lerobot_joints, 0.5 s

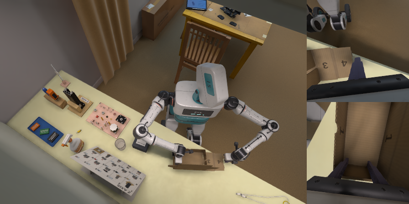R joints 99 30 -112 110 -89 70 -13, 401 -104 735, 0 0 -100, 100 2 0, 75. L joints 72 66 -82 118 80 -86 55, 390 294 736, 1 0 -100, -6 100 0, 0. Torso joints 234. Base. Camera 699 -278 2233, -46 -3 -89, -8 100 1
{"right_j1.pos": 98.7, "right_j2.pos": 29.7, "right_j3.pos": -112.5, "right_j4.pos": 109.9, "right_j5.pos": -88.8, "right_j6.pos": 70.2, "right_j7.pos": -12.7, "right_grip.pos": 58, "left_j1.pos": 72.3, "left_j2.pos": 66.0, "left_j3.pos": -81.8, "left_j4.pos": 117.8, "left_j5.pos": 79.8, "left_j6.pos": -86.0, "left_j7.pos": 55.2, "left_grip.pos": 0, "t1.pos": 233.9, "forward.pos": 0.0, "left.pos": 0.0, "turn_left.pos": 0.0}

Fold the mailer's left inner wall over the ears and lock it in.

{"right_j1.pos": 97.8, "right_j2.pos": 29.6, "right_j3.pos": -113.4, "right_j4.pos": 109.8, "right_j5.pos": -90.1, "right_j6.pos": 69.5, "right_j7.pos": -12.6, "right_grip.pos": 58, "left_j1.pos": 74.4, "left_j2.pos": 62.4, "left_j3.pos": -80.1, "left_j4.pos": 119.0, "left_j5.pos": 81.3, "left_j6.pos": -89.9, "left_j7.pos": 59.5, "left_grip.pos": 0, "t1.pos": 233.1, "forward.pos": -0.2, "left.pos": 0.0, "turn_left.pos": 0.0}
